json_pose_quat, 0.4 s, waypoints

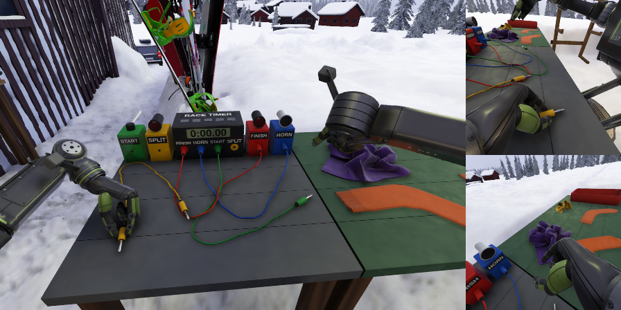R 589 -307 939, 63 18 -76, 26 -97 -1, 19, tips 15 23 124, 15 70 125, 7 44 74, -10 40 66, -21 39 60. L 476 206 794, -64 -9 -77, -14 99 0, 2, tips 16 -34 125, 16 -58 126, 7 -44 72, -10 -40 64, -21 -39 58. Base. Camera 110 -12 1219, 84 -10 -54, -11 -99 0
{"right": {"position": [0.589, -0.307, 0.939], "rotation": [0.052, -0.929, -0.121, -0.346], "gripper": 0.019, "thumb": [0.015, 0.023, 0.124], "index": [0.015, 0.070, 0.125], "middle": [0.007, 0.044, 0.074], "ring": [-0.010, 0.040, 0.066], "little": [-0.021, 0.039, 0.060]}, "left": {"position": [0.476, 0.206, 0.794], "rotation": [0.340, 0.065, -0.938, 0.024], "gripper": 0.002, "thumb": [0.016, -0.034, 0.125], "index": [0.016, -0.058, 0.126], "middle": [0.007, -0.044, 0.072], "ring": [-0.010, -0.040, 0.064], "little": [-0.021, -0.039, 0.058]}, "base": [0.000, 0.000, 0.000]}

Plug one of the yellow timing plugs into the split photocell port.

{"right": {"position": [0.590, -0.306, 0.939], "rotation": [0.052, -0.929, -0.122, -0.345], "middle": [0.007, 0.044, 0.073]}, "left": {"position": [0.475, 0.208, 0.798], "rotation": [0.340, 0.085, -0.936, 0.024], "gripper": 0.000, "thumb": [0.018, -0.063, 0.112], "index": [0.021, -0.028, 0.112], "middle": [0.007, -0.044, 0.068], "ring": [-0.010, -0.040, 0.061], "little": [-0.020, -0.039, 0.055]}}
